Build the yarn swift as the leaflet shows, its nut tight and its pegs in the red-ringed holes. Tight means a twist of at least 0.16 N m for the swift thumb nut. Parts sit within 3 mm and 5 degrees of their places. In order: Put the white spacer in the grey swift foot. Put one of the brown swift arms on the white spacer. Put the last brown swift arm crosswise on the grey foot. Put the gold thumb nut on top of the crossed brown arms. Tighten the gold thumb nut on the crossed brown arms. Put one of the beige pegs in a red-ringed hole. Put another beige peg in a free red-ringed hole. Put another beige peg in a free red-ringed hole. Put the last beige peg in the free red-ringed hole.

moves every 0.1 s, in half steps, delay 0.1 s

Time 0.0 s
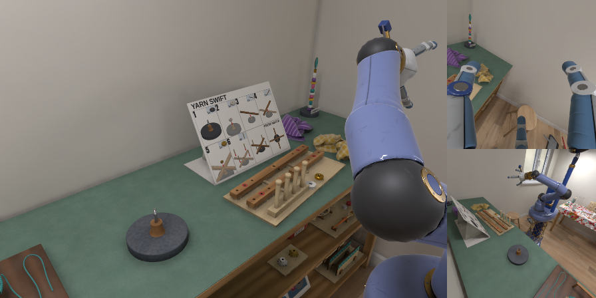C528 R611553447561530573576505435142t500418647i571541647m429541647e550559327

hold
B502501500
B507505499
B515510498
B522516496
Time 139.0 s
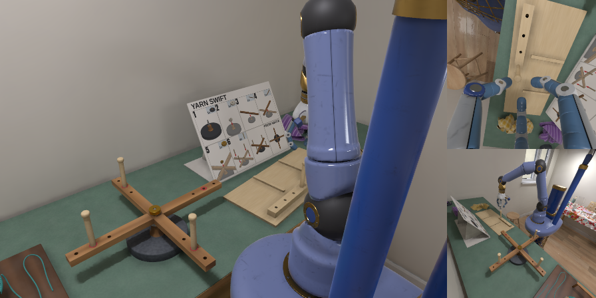C528 R566621475499600500454499589038t500473646i523513646m476514647e545520406

R508532503498502499500
hold
hold
hold
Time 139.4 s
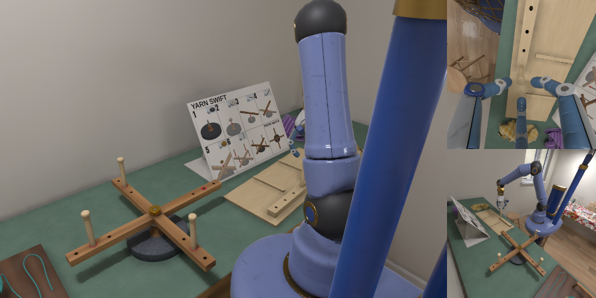C528 R567625475500600499455500589038t500473646i523513646m476514647e545522409

R501512498
R501524496
R500540497
R500548500
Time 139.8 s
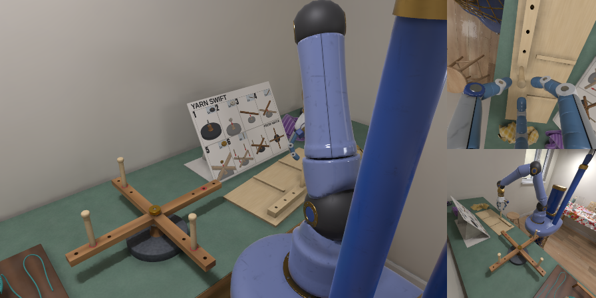C528 R567630475500600499455500589038t500473646i523513646m476514647e545523411

R502542501
R501530498
R500516497
R500506500
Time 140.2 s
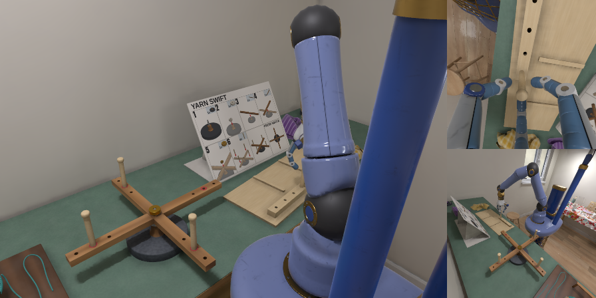C528 R567637474500600499455500589038t500473646i523513646m476514647e544525414

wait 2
Rt500502500i498499500m502498500
Rt500504500i496498500m504497500
Rt500504500
Rt500504500i496498500m504498500
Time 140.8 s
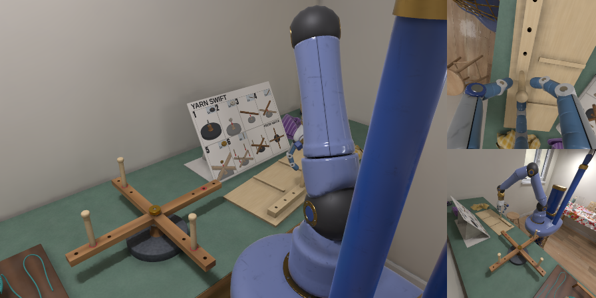C528 R567638475500600499455500589032t500476646i521512646m479512647e544525415

Rt500504500i496498500m504498500
Rt500504500i496498500m504498500
Rt500504500i496498500m504498500
Rt500504500i496497500m504498500
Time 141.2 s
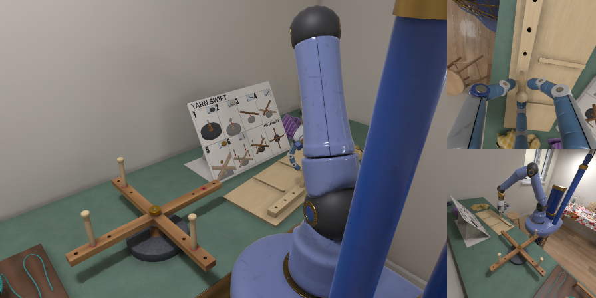C528 R567638475500600500455500589022t500481646i516510647m483510647e544525415

Rt500504500i496497500m504498500
Rt500504500i496497500m504497500
Rt500504500i496498500m504497500
Rt500504500i496498500m505497500
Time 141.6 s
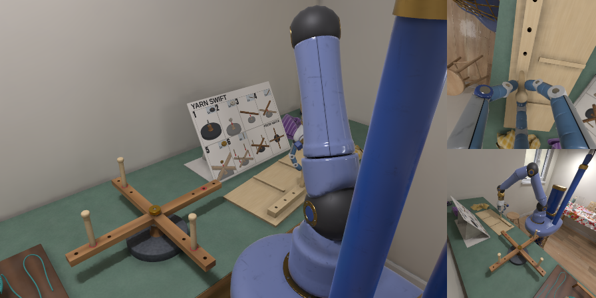C528 R567638475500600499455500589013t500486646i512507647m488507647e544525415

Rt500501500i499500500m501500500
Rt500509495i487493492m513493492
Rt500518489i476486482m524486482
Rt500524484i469482474m531482474
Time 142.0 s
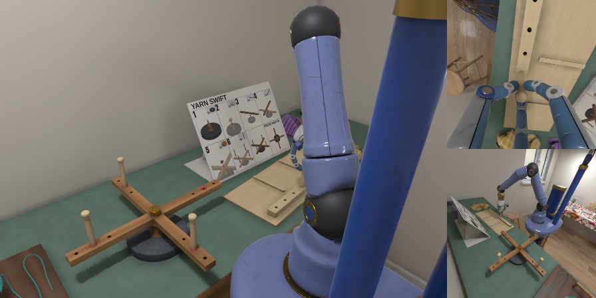C528 R567638475500600499455500589008t500488646i510506646m489506646e544525415

Ri470483475
R500496500
R500492500t500522486
R500484500
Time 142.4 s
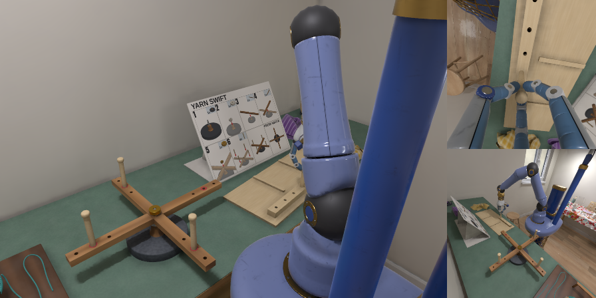C528 R567637475500600500455500589007t500489645i510505646m490506646e544525414

R500476500
R500464500
R500454500
R500448500
